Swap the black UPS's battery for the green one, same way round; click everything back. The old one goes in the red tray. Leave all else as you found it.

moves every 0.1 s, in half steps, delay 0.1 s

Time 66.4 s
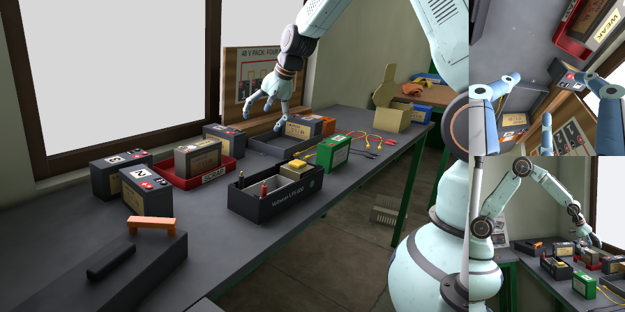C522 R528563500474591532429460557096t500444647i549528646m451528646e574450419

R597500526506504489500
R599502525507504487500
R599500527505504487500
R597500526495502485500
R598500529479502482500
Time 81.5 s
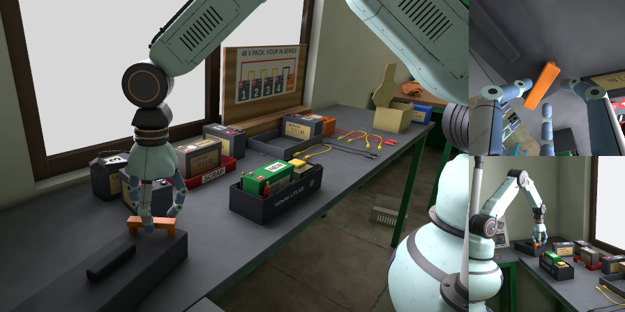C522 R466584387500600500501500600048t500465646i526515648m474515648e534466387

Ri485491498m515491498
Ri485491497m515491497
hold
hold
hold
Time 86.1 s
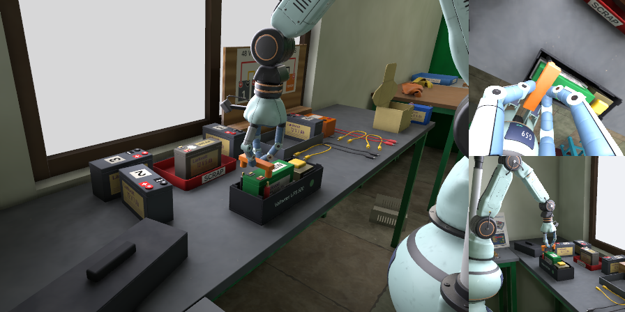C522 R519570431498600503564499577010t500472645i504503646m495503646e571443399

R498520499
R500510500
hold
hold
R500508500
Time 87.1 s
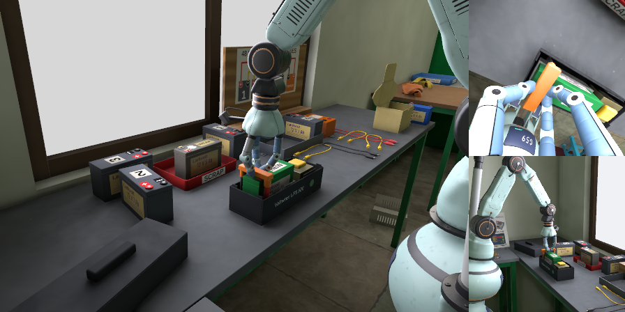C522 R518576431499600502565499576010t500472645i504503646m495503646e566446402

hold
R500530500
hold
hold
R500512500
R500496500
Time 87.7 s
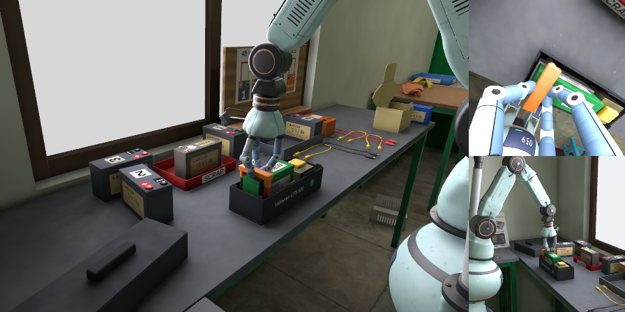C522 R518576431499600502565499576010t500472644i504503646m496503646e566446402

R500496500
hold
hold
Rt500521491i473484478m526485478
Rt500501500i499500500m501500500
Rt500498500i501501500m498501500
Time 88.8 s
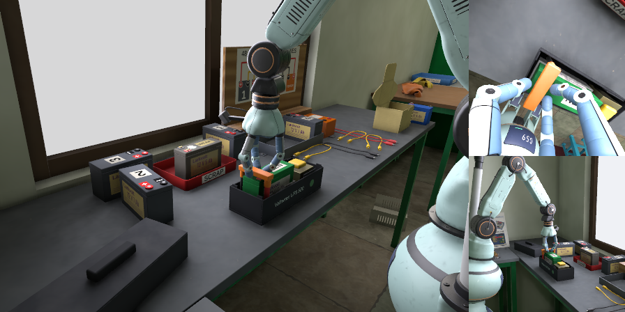C522 R518576431500600503565498576036t500460645i516510647m484510646e567445401

Rt500505501
Rt500509500m498501500
Rt500509500
hold
hold
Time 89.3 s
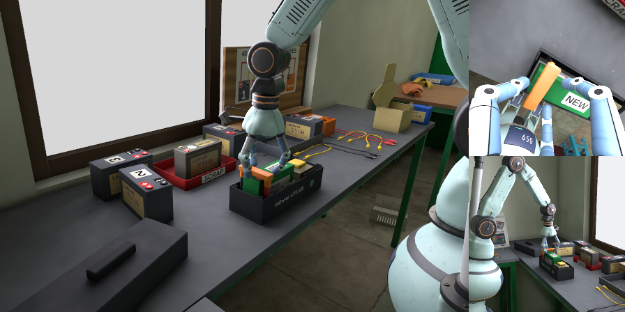C522 R518576431500600503565498576057t500461646i530518646m469518646e567445401

hold
hold
hold
R500472500t500493500i507503500m493504500
R496446494499496502500
R477442470505482510500i506503500
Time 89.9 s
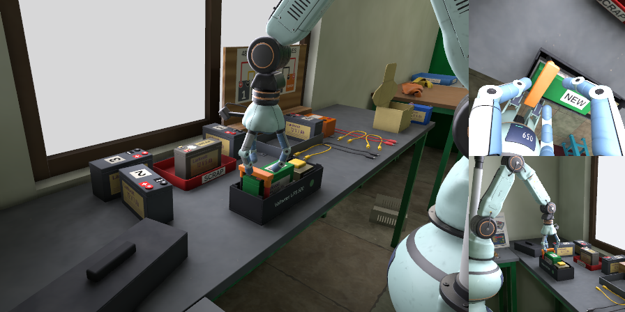C522 R518572431500600503565498576061t500461646i533519646m467519647e568444400

R453452447512468519500
R439472432519458530500
R436490428521454537500
R433498425519448536500
R429500424519444530500
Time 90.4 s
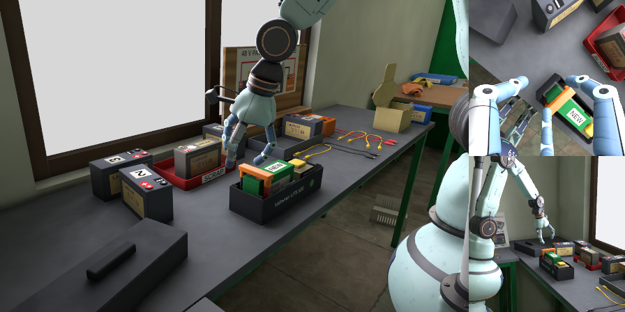C522 R504563416474596513535498593070t500458646i537521646m463522646e577439391

R424502420517440517500
R425502418515438505500
R424502420515438501500
R423502419517436500500
R423502419519436500500
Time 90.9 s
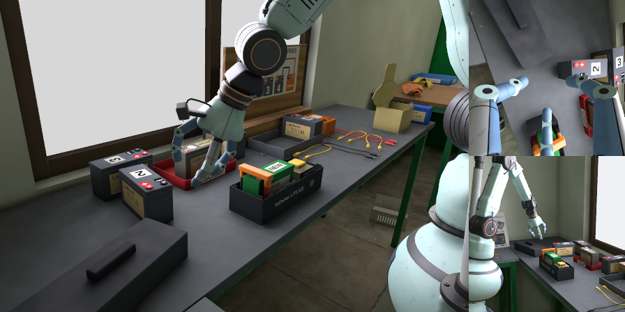C522 R483563395459591506480484597070t500458646i537521646m463522646e569441388

R424500422518440498500
R423500424515442486500
R424502426514444473500
R426508427512450462500
R431518431510454455500
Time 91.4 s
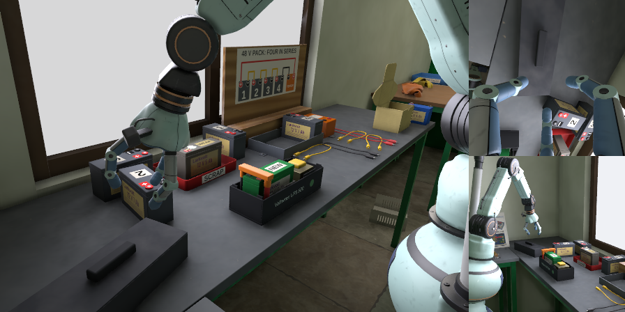C522 R462563374471596499430480568070t500458646i537521646m463522646e552449383

R444544444506458460500
R456564457505462468500
R476554479504478482500
R492534493501492496500
R500514500
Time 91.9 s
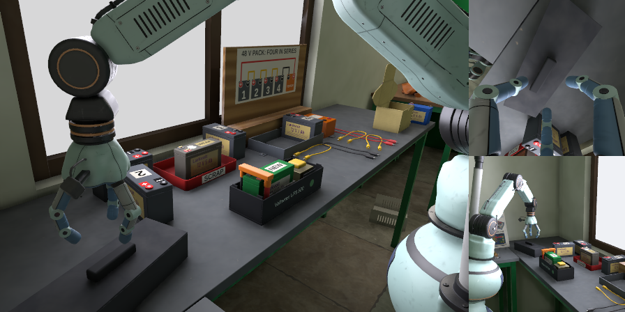C522 R452575363501600501410501543070t500458646i537521646m463522646e528471374

R501506503
hold
hold
R500500500
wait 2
R498516499t500504499i494497499m506497499
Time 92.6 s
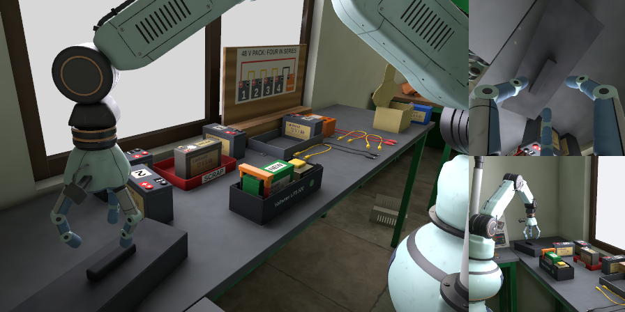C522 R452577363500600500410500543070t500458646i537521646m463522646e527472374

R498532499t500519496i477487493m523487493
R497538501t500508499i489494498m511494498
R499532502t500497501i504502501m496502501
R500530500i512507504
R501526498
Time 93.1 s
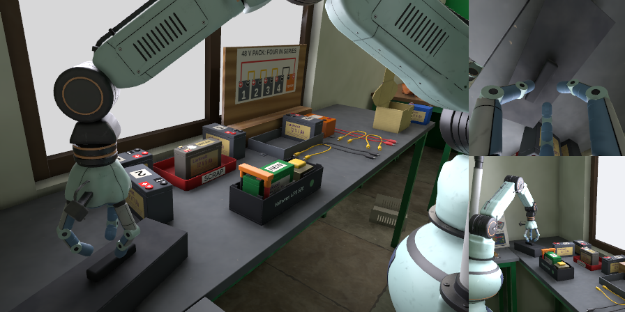C522 R451584363500600500410500543045t500467645i525514644m475515644e525475374

R500516500
hold
hold
hold
Rt500506501i485491501m513492502
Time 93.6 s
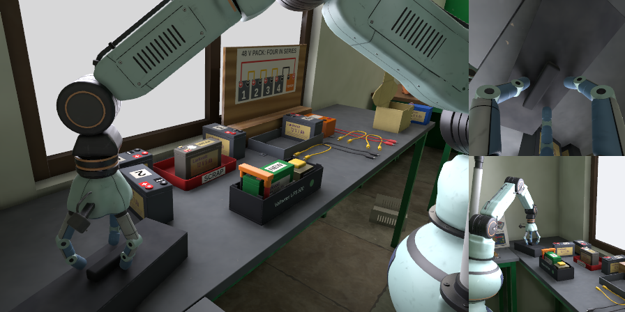C522 R451588363500600500410500543063t500460646i534520647m466520646e524477374

Ri489494504m511494504
Rt500505500i489494503m511494503
Ri486492500m514492501
Ri483490497m514492500
Rm514492500
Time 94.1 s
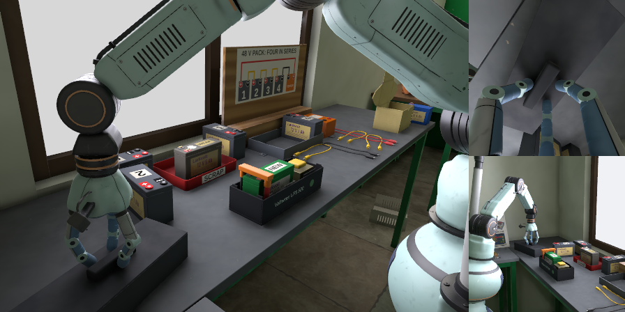C522 R451587363500600500410500543037t500466647i519511650m479512650e524477374

Rm516491496
Rm519489492
Rm517490491
hold
hold
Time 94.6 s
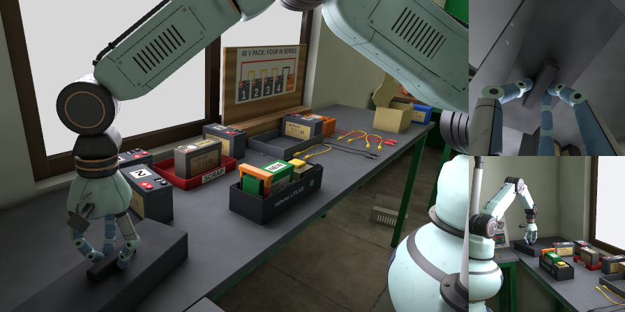C522 R451588363500600500410500543016t500466647i510504648m498501646e524477374

Rt500502500m508496495
Rt500501500i494498498m499501501
Rt500518494i475487483m518490486
Rt500534484i461479462m533481464
Rt500542475i456476445m541478445
R500496500i457477447m540478447
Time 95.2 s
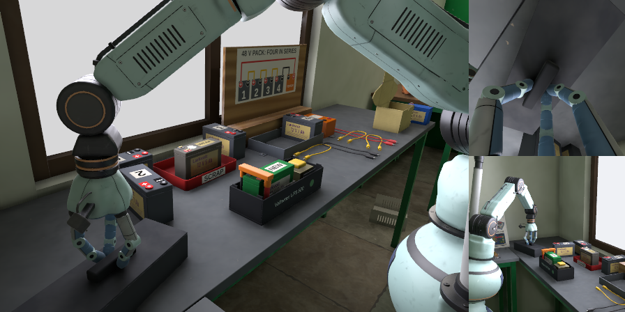C522 R451588363500600500410500543012t500468646i508502647m499500646e524477374

R500478500t500539477m540477447
R500458500i456478447
R500434500m540476447
R501420498
R501412498
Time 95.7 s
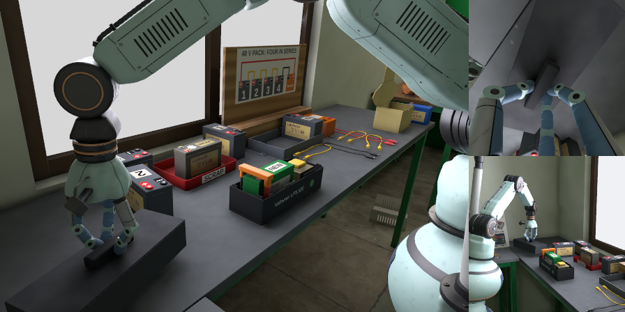C522 R451580363500600500410499543010t500470645i508502647m499501645e527473374

R502416501
R501434503
R500452500
R500472500
R500488500
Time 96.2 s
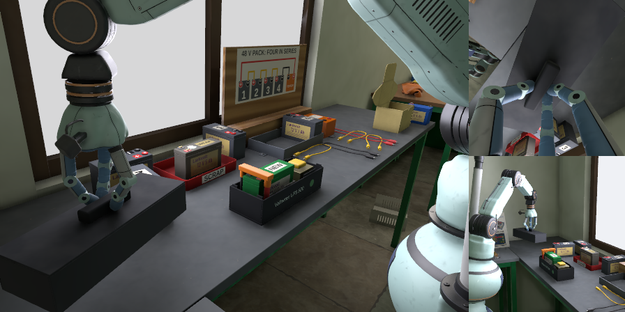C522 R451560363499600500410499543010t500470645i508502647m499501645e532466374

hold
R500498500
hold
hold
R503496503
R518476521
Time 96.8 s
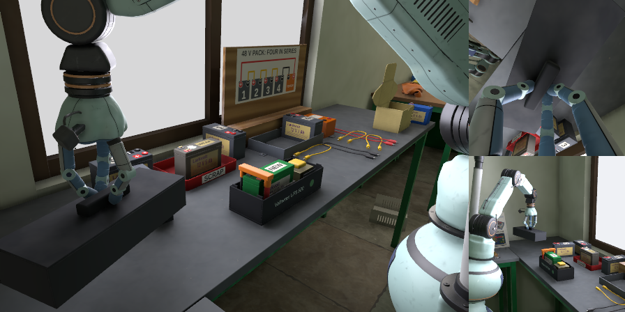C522 R451559363500600500410500543010t500470645i508502647m499501645e533465374

R536456541500504500500
R554462562500506500500
R567482575500506500500
R571492581500506500500
R571494581500508500500
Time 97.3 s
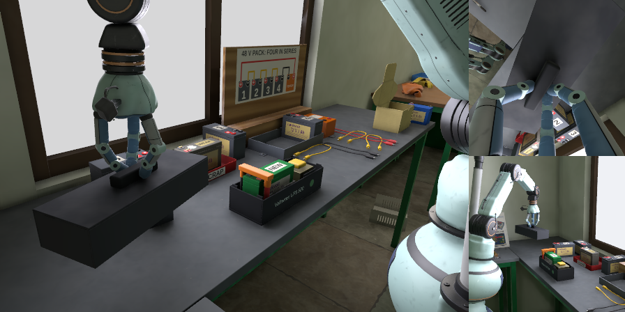C522 R462552375499600500411499546010t500470645i508502647m499501645e543455381

R571496581500508500500
R571496581500508500500
R571496581502508501500
R572496583502510501500
R571496581503510499500
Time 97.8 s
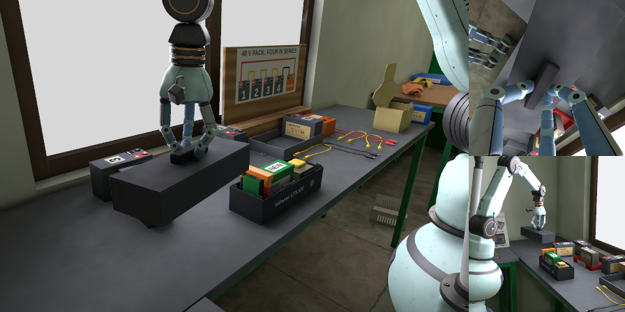C522 R482551397498600500415498552010t500470645i508502647m499501645e559446389

R569494580503508499500
R571494581502508501500
R571496581500508500500
R571496581500508500500
R570496582503508499500
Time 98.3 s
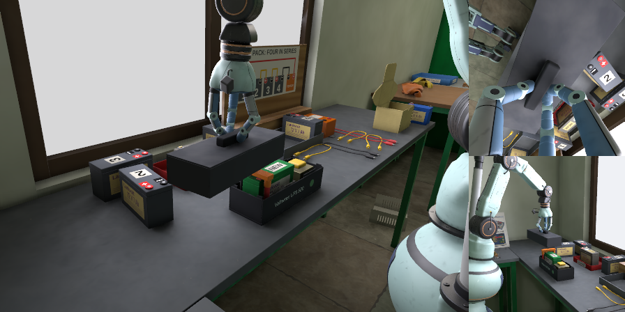C522 R501550418497600501419497559010t500470645i508502647m499501645e573440393

R571496581503508499500
R571496581502508501500
R571496581502508501500
R569498580503506499500
R563510573503506499500
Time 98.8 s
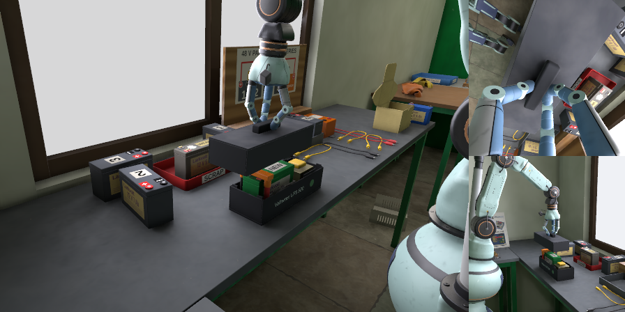C522 R521549440495600501424496565010t500470645i508502647m499501645e581438394

R553522561
R530524536501502498500
R509518512
R500510500
hold
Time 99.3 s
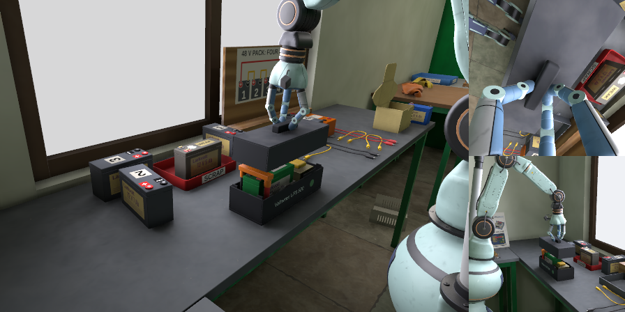C522 R532554453496600502426496567010t500470645i508502647m499501645e581439398

R498500499
hold
hold
hold
R499520497500502500500
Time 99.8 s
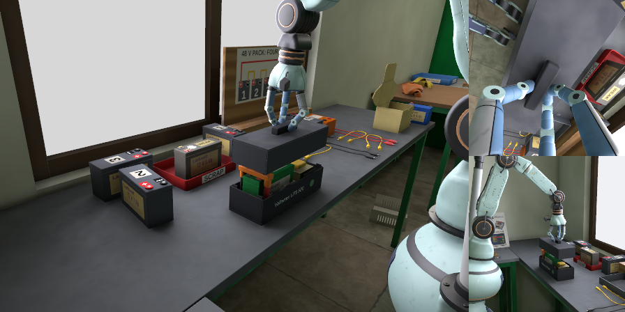C522 R532554453496600502426496567010t500470645i508502647m499501645e581440398

R498542495
R499556496501502498500
R501558498
R500546500
R500530500
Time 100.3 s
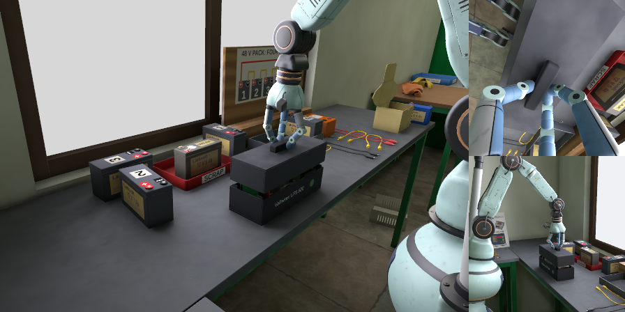C522 R532567452497600502427496568010t500470645i508502647m499501645e576442403

R500514500
R500504500
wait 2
R500510500
R500518500
R500526500
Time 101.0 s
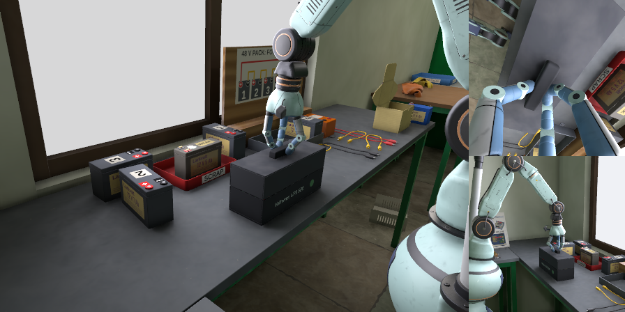C522 R532570452497600503427496568010t500470645i508502646m500501645e574444405

R499532502500500500500
R497532501
Rm539476448
hold
hold
R499512502
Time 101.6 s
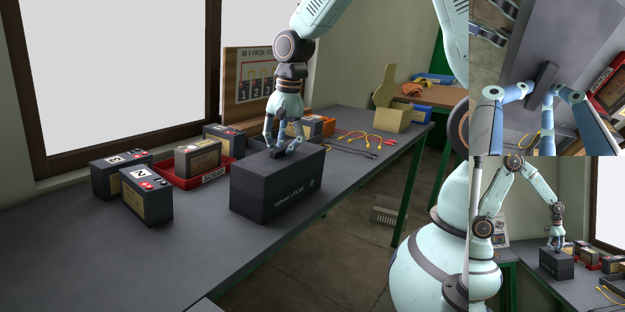C522 R532570452497600502427496568010t500471644i508502646m500501645e574444406

R499498502
R498496499
R500496500
hold
hold
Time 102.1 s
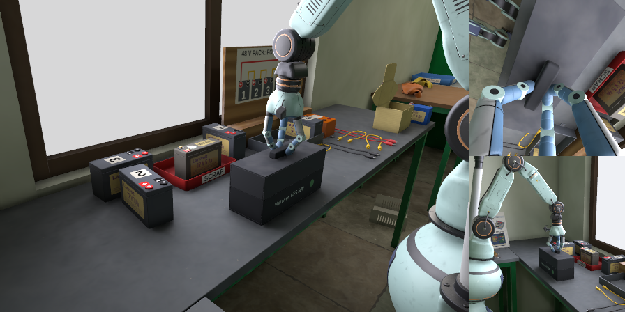C522 R532570452497600503427496568010t500470644i508502647m500501645e574444405

R499498502t500521492i472486478m525485478
Rt500501500i499500500m501500500
Rt500498500i502501500m498501500
Rt500497499i503502499m497502499
R500500500t500490500i511507499m486507500
Rt500484501i518512499m474514501
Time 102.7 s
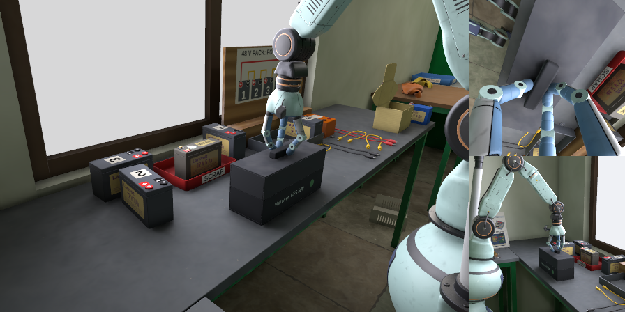C522 R532569452497600503427496568018t500466645i512504647m497503645e575444405

Rt500487502i516512500m475513502
Rt500497501m483509501
Rt500506501
Rt500509500
Rt500510500
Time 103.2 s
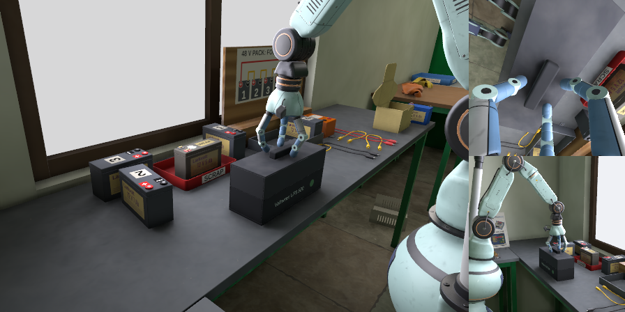C522 R532569452497600503427496568057t500457647i529516647m472517647e575444405

Rt500508500
hold
hold
hold
hold
R501470498t500489500i510506500m490506500
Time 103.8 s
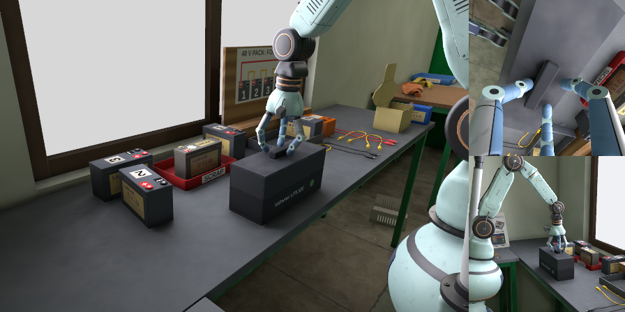C522 R532569452497600503427496568051t500466647i529517647m471517647e575444405

R506440494503500503500t500483500i514509500m485508500
R523430476512500513500t500485500
R541434457520500520500
R551436446525500524500m497502500
R552442444527500525500
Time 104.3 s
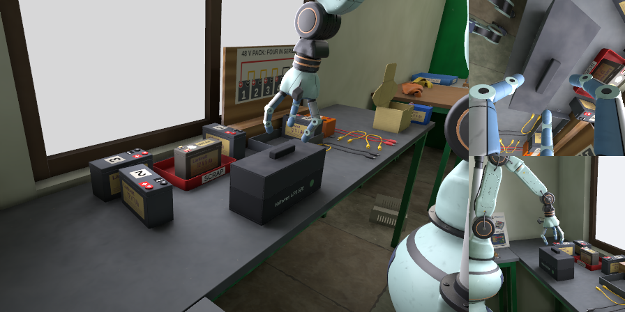C522 R537554446486598514428480567083t500450647i542525647m457524647e588436391

R544454454522500521500
R530466468516500514500
R514482484508500507500
hold
hold
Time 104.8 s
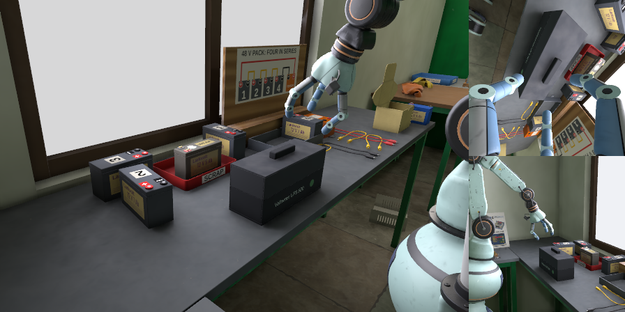C522 R546544437472591529432460562084t500450647i543525647m457525647e609434367

hold
hold
hold
hold
hold
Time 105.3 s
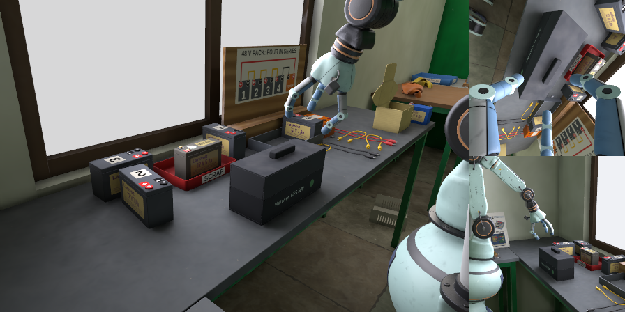C522 R545545437472592529432460562084t500450647i543525647m457525647e609434367

hold
hold
hold
hold
hold
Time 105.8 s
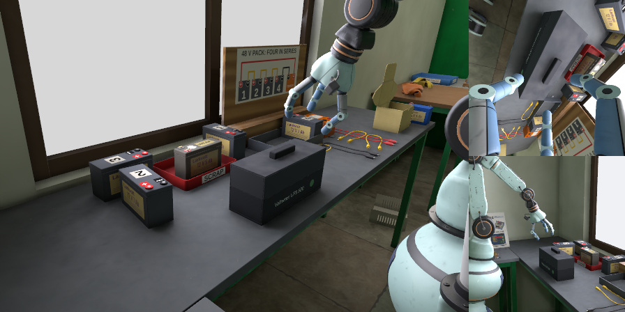C522 R545545437472592529432460562084t500450647i543525647m457525647e609434367

done
